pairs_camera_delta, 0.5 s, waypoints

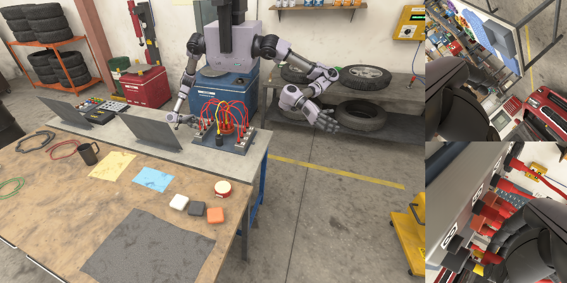R -97 -102 1611, 70 56 -44, 71 -46 54, 12, tips 14 35 124, 22 62 125, 5 62 125, -12 43 56, -28 40 51. L 529 -92 985, 98 19 -8, 20 -82 53, 96, tips 15 12 123, 26 -105 124, 5 -106 125, -16 -106 122, -40 -102 103. Base. Camera 1019, -8 -79 -61

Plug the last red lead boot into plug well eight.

R: position x=+5 y=+6 z=-3 rotation rx=+0.3 ry=-0.3 rz=+0.2 grip=-11 thumb thumb_x=+5 thumb_y=+31 thumb_z=-14 index index_x=-1 index_y=-15 index_z=-6 middle middle_x=+0 middle_y=-18 middle_z=-9 ring ring_x=+0 ring_y=+0 ring_z=+0 little little_x=+0 little_y=+0 little_z=+0 | L: position x=+0 y=+0 z=+0 rotation rx=+0.0 ry=+0.0 rz=+0.0 | base forward=+0 left=+0 turn_left=+0.0
